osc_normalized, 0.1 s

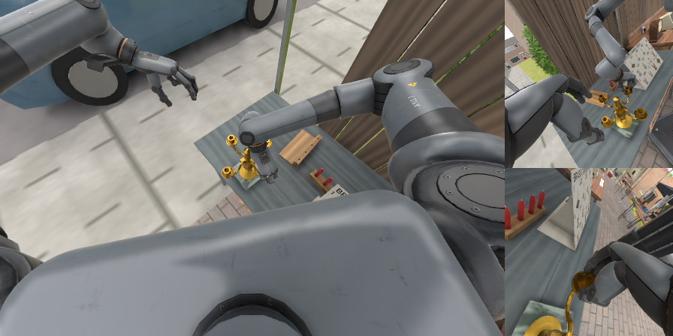R 353 -115 207, 3 5 -100, -95 -32 -4, 33, tips 17 22 123, 26 72 124, 6 72 124, -13 40 67. L 553 129 447, -26 -19 -95, 0 98 -20, 67, tips 17 -5 124, 27 -88 125, 6 -88 125, -13 -41 67. Base. Head -11 66. Camera 109 -11 835, 40 -8 -91, -19 -98 0

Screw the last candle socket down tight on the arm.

[0.002, 0.003, 0.001, -0.012, -0.009, 0.276, 0.31, 0.000, 0.000, 0.000, 0.000, 0.000, 0.000, 0.000, 0.000, 0.000, 0.000, 0.000, 0.000, 0.000, 0.000, 0.000, 0.000, 0.000, 0.000, -0.40, 0.000, 0.000, 0.000, 0.000, 0.000, 0.000, 0.000, 0.000, 0.000, 0.000, 0.000, 0.000, 0.000, 0.000, 0.000, 0.000, 0.000]
